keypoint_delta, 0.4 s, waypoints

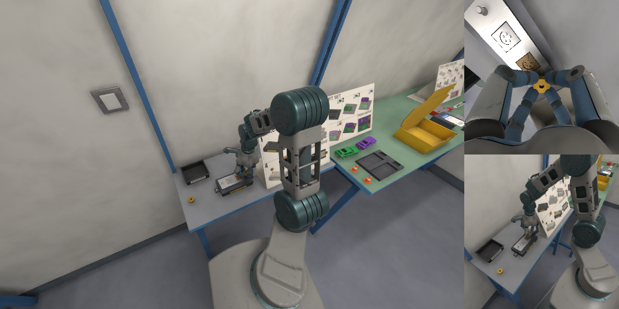R 68 692 515, 0 100 0, 82 0 57, 21, tips 0 -20 156, 20 0 157, 0 21 157, -20 0 157. Base. Camera 759, 0 74 67, 100 0 0

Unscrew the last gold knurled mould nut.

R500498501534500497466500503t500512494i481500489m500480489r522500487 B500500500
